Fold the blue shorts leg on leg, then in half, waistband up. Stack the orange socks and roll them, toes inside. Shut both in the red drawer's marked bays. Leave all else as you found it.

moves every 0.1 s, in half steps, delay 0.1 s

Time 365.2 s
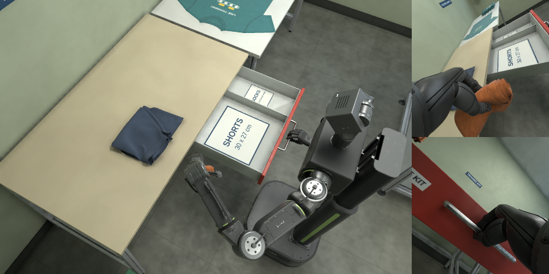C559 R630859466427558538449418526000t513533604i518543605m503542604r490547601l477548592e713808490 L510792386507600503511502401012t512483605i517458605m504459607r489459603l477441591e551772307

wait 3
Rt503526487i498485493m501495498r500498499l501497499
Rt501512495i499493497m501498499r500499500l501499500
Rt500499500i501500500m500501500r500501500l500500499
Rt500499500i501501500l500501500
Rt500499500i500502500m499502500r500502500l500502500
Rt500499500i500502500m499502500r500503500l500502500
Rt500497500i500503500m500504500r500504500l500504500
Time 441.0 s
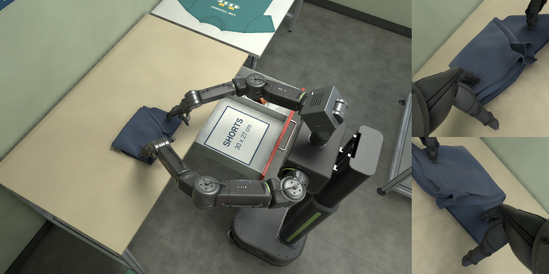C559 R483830467512599491405514529081t513490603i518589604m503589605r489590602l477587586e573780486 L458830419514599496581486443081t513511603i517411604m503410605r489410602l477415587e516764349

hold
hold
hold
hold
Lm500500501
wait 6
Lm500500499
R504500500
R504502500 L504500498
R504504500 L504502498
Lm500500501
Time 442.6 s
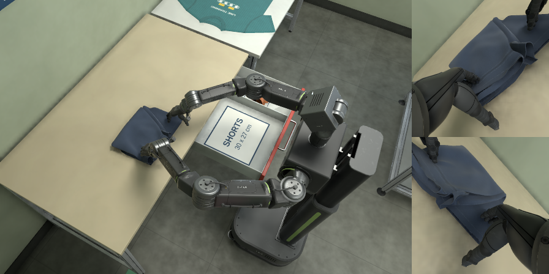C559 R483831467512599491405514529081t513490603i518589604m503589605r489590602l477587586e573780486 L458830419514599496581486443081t513511603i517411604m503410605r489410602l477415587e516764349

R504502498 L504502500
R504504498 L503502501
L503502501
hold
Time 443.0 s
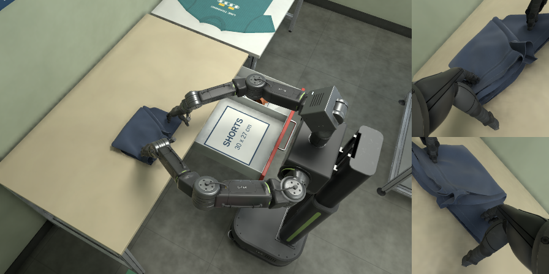C559 R483831467512599491405514529081t513490603i518589604m503590605r489590602l477587586e573780486 L458830419514599497581486443081t513511603i517411604m503410605r489410602l477415587e516764349

R503502501
hold
Lm500501500
hold
Rm501499501
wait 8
Rm500499500
hold
hold
hold
hold
hold
hold
hold
Rm500498501
hold
hold
Lm500500499
hold
hold
Lm500500501
hold
hold
hold
hold
hold
hold
L504502500
R507502501 L505502502
R511502504 L509500504
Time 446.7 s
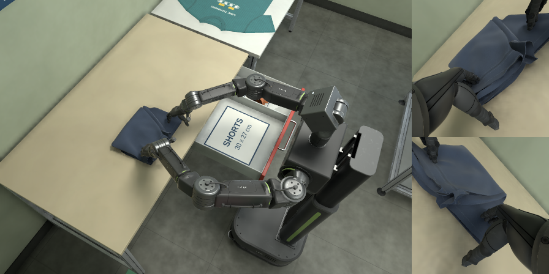C559 R483831467511599491405513529081t513490603i518589604m503590605r489590602l477587586e573780486 L458830419514599497581487443081t513511603i517411604m503410605r489410602l477415587e516765349

R519502511 L517500512m501500500
R524502517m500498501 L526500516r500501500
R530502521 L530500521
R534502523 L534498523
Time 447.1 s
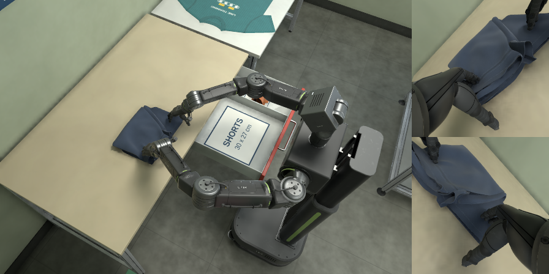C559 R485831468511599492405513529081t513490603i518589604m504590605r489590602l477587586e575780489 L460830420514599497581487443081t513511603i517411604m503410605r489409602l477415587e516764349

R537502524m499497501 L535498525
R537502524m499496501 L535498525499500498500
R537500524 L534498523
R535500525 L534498523
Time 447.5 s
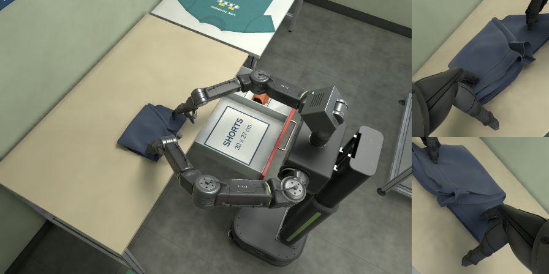C559 R490831472511599491405513529081t513490603i518589604m504591605r489590602l477587586e580781495 L465830424514599496581487443081t513511603i517411604m504410605r489410602l477414587e516763350

R535500525 L537498524
R535502525m498496500 L537498524
R537502524 L536498522
R537500524 L534498523
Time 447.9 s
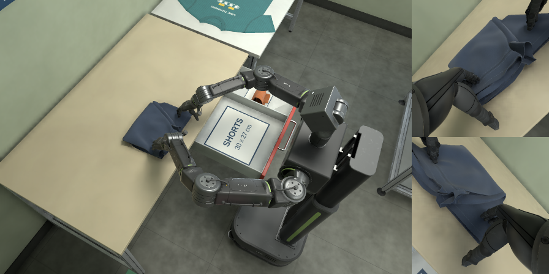C559 R496831476511599491405513529081t513490603i518589604m504589606r489590602l477587586e584781501 L471830428514599496581486443081t513511603i517411604m504410605r489410602l477414587e516761351

R536500522 L530498521
R530500521m499499500 L530500519
R523502515 L523500515m500501501
R516502510 L518502509
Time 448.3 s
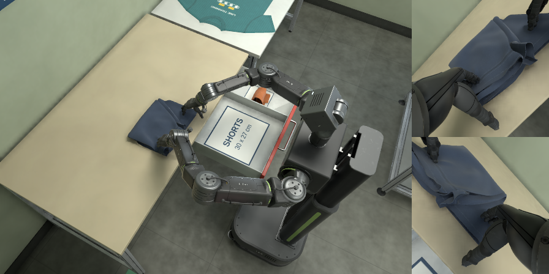C559 R502831480511599491405513529081t513490603i518589604m503588605r489590602l477587586e590781505 L476830432514599496581486443081t513511603i517411604m504410605r489410602l477414587e516761352

R512500505m499500501
L505500502
L503500501m500501500
hold
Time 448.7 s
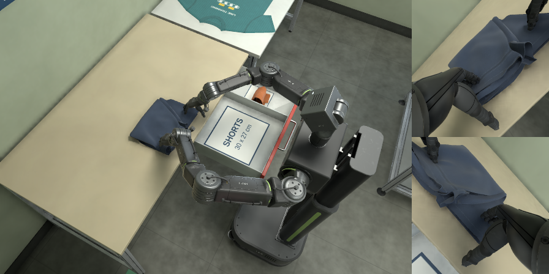C559 R504831481511599491405513529081t513490603i518589604m503590605r489590602l477587586e591781507 L478830433514599496581486443081t513511603i517411604m504410606r489410602l477414587e516760353

hold
hold
Lm500500499
hold
Rm500498500
hold
hold
Lm500500501
hold
hold
hold
Rm499498501
hold
hold
hold
hold
Rm499498500
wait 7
Lm501500500
hold
Rm499498501
hold
hold
R503502501 L504500500m500501499
R506502504 L505502502
R510502506 L510502506
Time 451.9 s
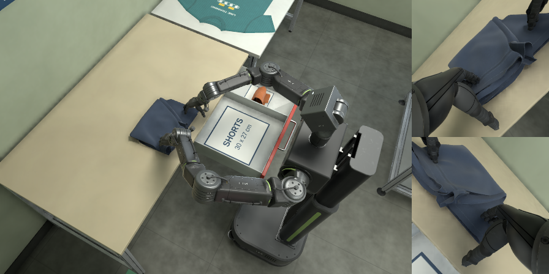C559 R504831481511599491405514529081t513490603i518589604m503590605r489590602l477587586e591781507 L478830433514599496581486443081t513511603i517411604m504410605r489410602l477414587e516761353

R516502510 L516500510
R522502513 L522500513m500500501
R528502520 L527500518
R533502521 L533500521i501500500
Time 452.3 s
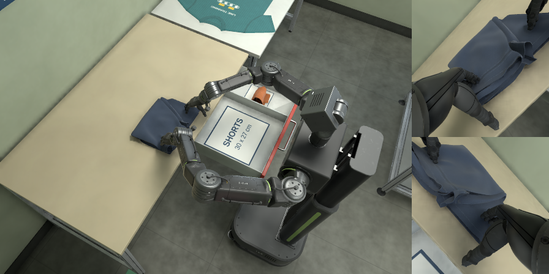C559 R505831482511599491405513529081t513490603i518589604m503590605r489590602l477587586e593781509 L480830434514599496581486443081t513511603i517411604m504411604r489410602l477414587e516760354

R538500526 L536498527
R538500528 L540498527
R541500529 L541498529
R541500529 L541498529
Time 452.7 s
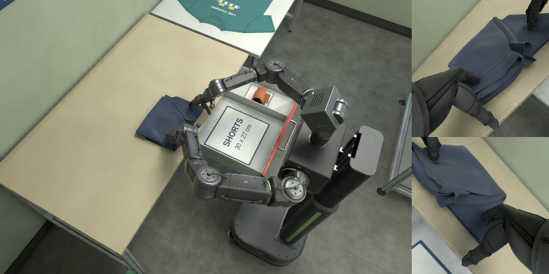C559 R511831487511599491405513529081t513490603i518589604m503590605r489590602l477587586e599782512 L486830438514599496581486443081t513511603i518411604m503410605r489410602l477414587e516760356

R542500530 L541498529i500499500
R542500530 L540498527
R543500528 L540498527
R543500528 L541498529
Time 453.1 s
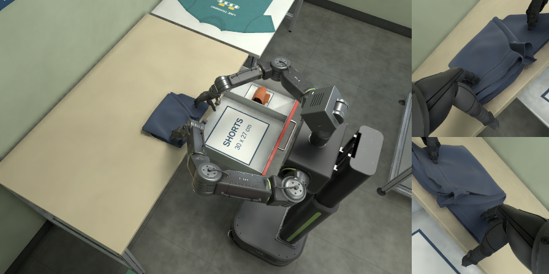C559 R518831492511599491405513529081t513490603i518589604m503590605r489590602l477587586e606781516 L493830443514599496581486443081t513511603i518411604m503410605r489410602l477414587e516759360

R540500527 L540498527m500500501
R540500527m499497500 L540500527
R540500527 L540500527
R541500529 L541500529
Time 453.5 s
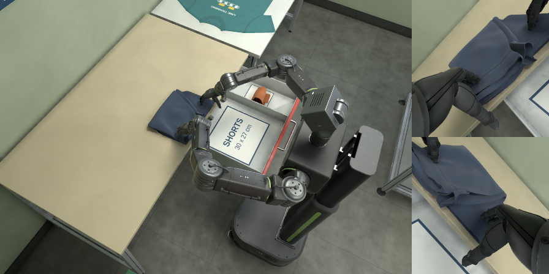C559 R525831497511599491405513529081t513490603i518589604m503590605r489590602l477587586e614781520 L500830448514599496581486443081t513511603i518411604m503410606r489410602l477414587e517759364

R541500529 L540500527
R540500527m499499500 L540498527m500501499
R540500527 L540498527
R540500527 L540498527
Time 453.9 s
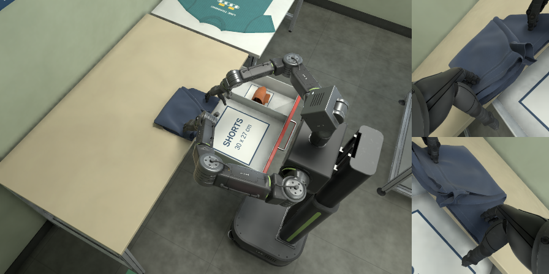C559 R532831502511599491405513529081t513490603i518589604m503589605r489590602l477587586e621781522 L506830454514599496581486443081t513511603i518411604m503410606r489410602l477414587e518759369

R540500527 L540500527
R542500526m499499501 L542500526
R542500526 L542502526m501499500
R539500525 L540502527
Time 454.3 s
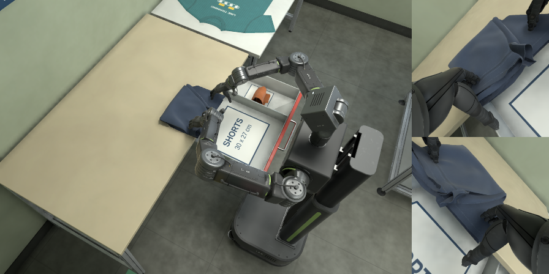C559 R539831507511599491405513529081t513490603i518589604m503589605r489590602l477587586e629780524 L513830458514599496581486443081t513511603i518411604m503411605r489410602l477413586e519759374

R539500525 L539502525
R537500524 L537502524
R533500521m500498500 L533502521
R527500518 L527500518
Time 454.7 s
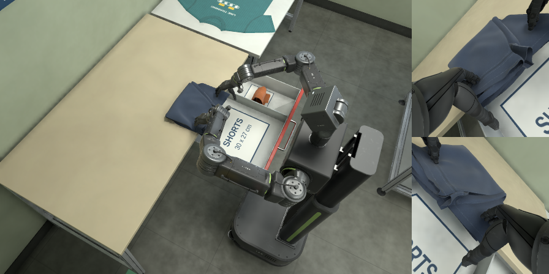C559 R546831511511599491405513529081t513490603i518589604m503590605r489590602l477587586e637779524 L520830463514599496581486443081t513511603i518411604m504410605r489410602l477413586e521760380

R522500513 L522500513m500500501
R516500510m500499501 L516500510
R512500505 L512500505
hold
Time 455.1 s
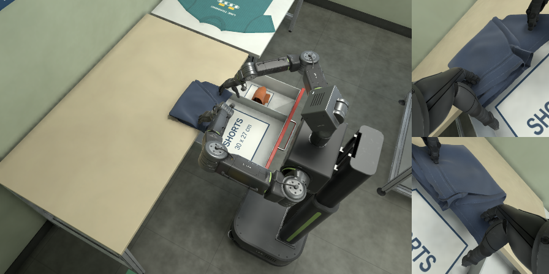C559 R550831514511599491405513529081t513490603i518589604m503590605r489590602l477587586e641779524 L524830466514599496581486443081t513511603i518411604m503410606r489410602l477413586e522760383

hold
hold
hold
Rm499498500
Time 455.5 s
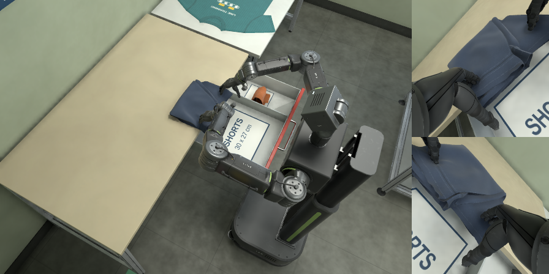C559 R550831515511599491405513529081t513490603i518589604m504590605r489590602l477587586e642779524 L525830467514599496581486443081t513511603i518411604m503410606r489410602l477413586e522760384

Lm501499499
Rm499497500
hold
hold
Rm499498501
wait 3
Lm500500501
Rm499498500
hold
Rm499499500
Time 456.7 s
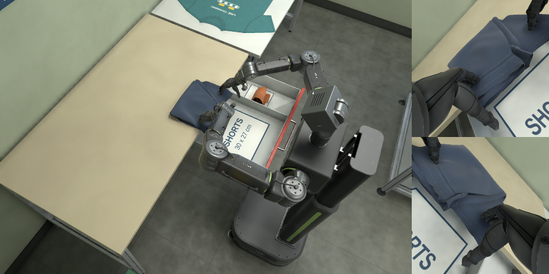C559 R550831515511599491405513529081t513490603i518589604m503589606r489590602l477587586e642779524 L525830467514599496581486443081t513511603i518411604m503410605r489410602l477413586e522760384

hold
Rm499499501
hold
hold
hold
Lm500500499
hold
hold
hold
hold
Lm500500501
hold
Rm499499500
hold
Lm501500500
hold
hold
hold
hold
Rm500499500
Rm500499500
Rm500500501
Rm500500501
hold
Rm499500500
hold
Lm500501500
hold
hold
hold
hold
hold
Lm500500501
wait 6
Lm500500499
Rm500500499
hold
hold
hold
Rm499500501
hold
Rm499499501 Lm500501501
Li499500500
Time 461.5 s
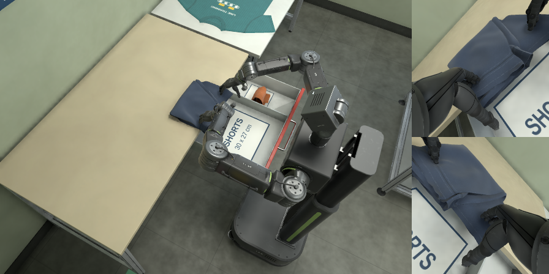C559 R550831515512599491405514529081t513490603i518589604m503590605r489590602l477587586e642779524 L525830467514599496581486443081t513511603i518411604m503410605r489410602l477413586e522760384

hold
hold
hold
Li501500500
hold
hold
Rm500500501
hold
hold
hold
hold
hold
Rm499500500
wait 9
Rm499500499
hold
hold
hold
Rm499499501
hold
Lm500500499
hold
hold
hold
Lm500500501
Rm500500501
hold
Lm501501501
hold
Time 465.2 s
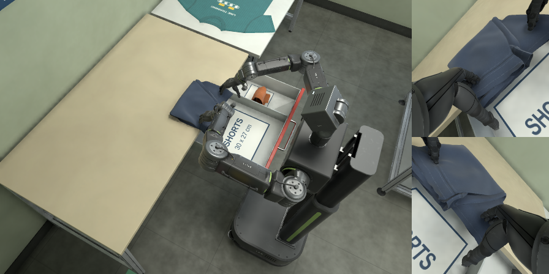C559 R550831515511599491405514529081t513490603i518589604m503590606r489590602l477587586e642779524 L525830467514599496581486443081t513511603i518411604m503410605r489410602l477413586e522760384

hold
hold
Rm499500500
hold
hold
Lm500501500
hold
Rm499500499
hold
Lm499500500
hold
hold
Rm500499501
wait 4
Lm500500499
hold
hold
hold
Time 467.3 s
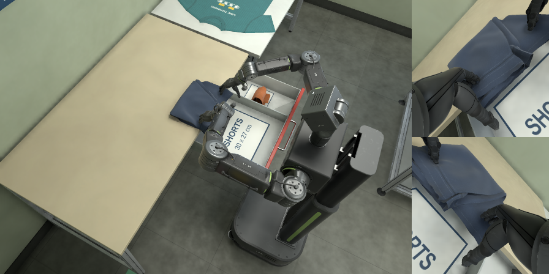C559 R550831515511599491405514529081t513490603i518589604m503590605r489590602l477587586e642779524 L525830467514599496581486443081t513511603i518411604m504410605r489410602l477413586e522760384

Lm501500501
Li499500500
hold
hold
hold
Rm499499501
hold
Li501500500m500500501
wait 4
Lm500500499
hold
hold
Lm499500500
hold
hold
Rm500500499
Li499500500
hold
Lm500500501
Rm500500501
hold
Li501500500
Lm501501500
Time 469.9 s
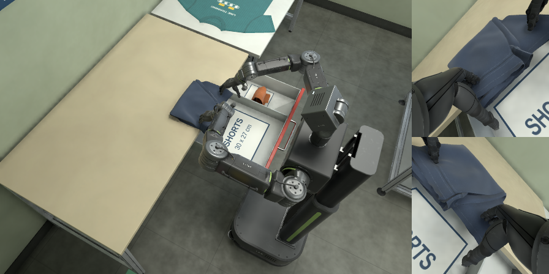C559 R550831515511599491405514529081t513490603i518589604m504590605r489590602l477587586e642779524 L525830467514599496581486443081t513511603i518411604m503410606r489410602l477413586e522760384

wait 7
Rm499499500
hold
Lm500500499
hold
Rm499500501
hold
Lm499500501
hold
Rm500499500 Li499500500
hold
hold
hold
R502494499 L501494497i501500500
R502488499500500500500 L501488497501500502500
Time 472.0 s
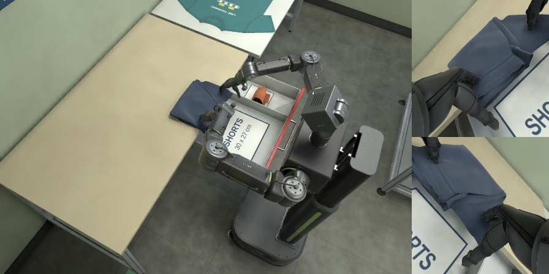C559 R550831515511599491405514529081t513490603i518589604m503590605r489590602l477587586e642779524 L525830467514599496581486443081t513511603i517411604m503410605r489410602l477413586e522760384

R502486499502500508500 L501486497505500506500m501500500
R501488497505500515500 L503488496511500513500
R503492496506500521500m500501500 L503490496514500520500
R501496497508502525500 L503494496516500523500
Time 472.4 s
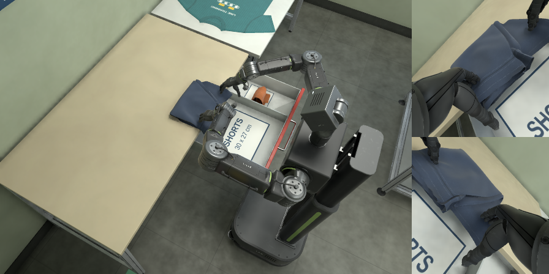C559 R550829515506600493405508529081t513490603i518589604m503589606r489590602l477587586e644778524 L525828467510600500581492442081t513511603i518411604m504410605r489410602l477413586e522759383

R500498500507500528500 L501496497516500523500
R497498504508500530500 L498498496516500523500
R497498504510500529500 L496498497518500522500
R496498504509502527500 L495498498518500522500
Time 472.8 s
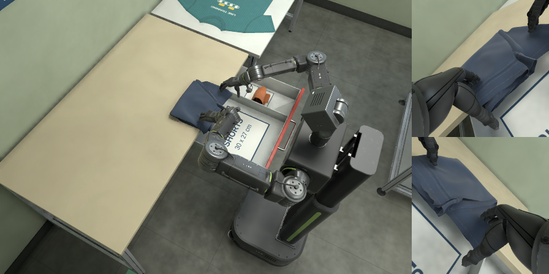C559 R549829516490599498405491529081t513490603i518589604m503590606r489590602l477587586e649778524 L524828467495599510581509442081t513511603i518411604m504410605r489410602l477413586e521759382

R496500500506500521500 L496498497514500520500e501504502
R496500500504500516500 L496500497510500515500
R499498498503500510500 L499500498
hold
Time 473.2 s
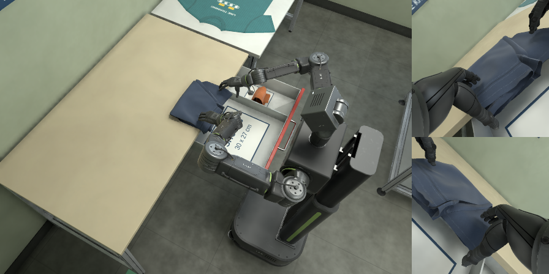C559 R548829517477597502407478529081t513490603i518589604m503590606r489590602l477587586e653779523 L523828467485597518579523444081t513511603i518411604m504410605r489410602l477413586e521760382

hold
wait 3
R499500498 L500500496
R498500496 L497500495
hold
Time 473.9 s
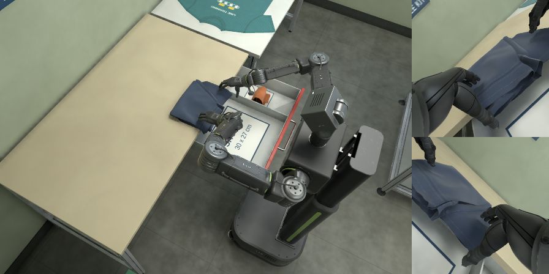C559 R548829517476597502407477529081t513490603i518589604m503590606r489590602l477587586e653779523 L523828467484597518579524444081t513511603i518411604m504410605r489410602l477413586e521760382

hold
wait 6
R498498496
R496498497 L498498496 B499499500
R494498496 L495498494 B498498500
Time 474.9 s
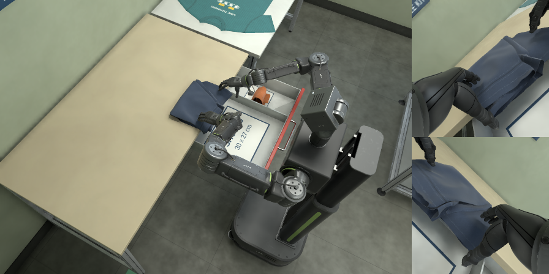C559 R548829516476597502407477529081t513490603i518589604m503590606r489590602l477587586e653780523 L523828467484597518579523444081t513511603i518411604m504410605r489410602l477413586e521760381

R493498495 L490498494 B496497500
R489498492 L488498495 B496496500
R487498491 L487498493 B495495500
R482498491 L482500491 B494494500
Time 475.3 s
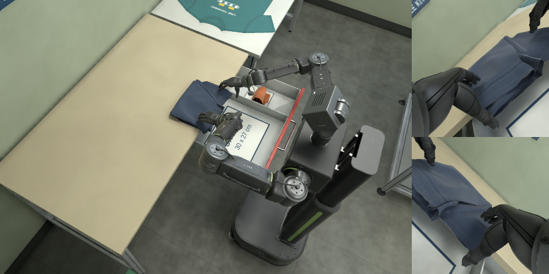C559 R548829516476597502407477529081t513490603i518589604m503590606r489590602l477587586e653780524 L523828467484597518579524444081t513511603i518411604m504410605r489410602l477413586e523760381

R479498490 L479500490 B493493500
R477498489 L477498489 B493493500
R475498490 L474498488 B492493500
R471498487 L471498487 B492492500
